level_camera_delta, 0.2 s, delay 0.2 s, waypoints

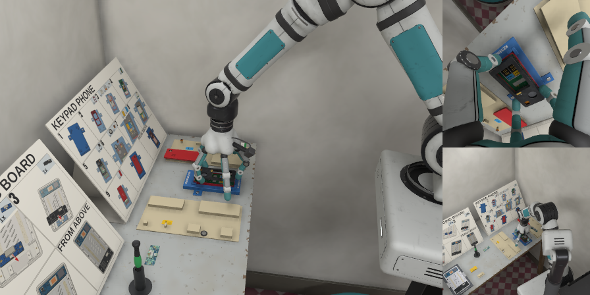R 24 640 846, 0 100 0, -99 0 12, 90, tips 0 -52 146, 105 -34 135, 32 43 147, -31 43 147, -105 -34 135. Camera 1439, 3 55 84, 100 -5 0

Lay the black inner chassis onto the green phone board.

R500506499500501500485t500501499i501500500m497499500r502498500l500500500
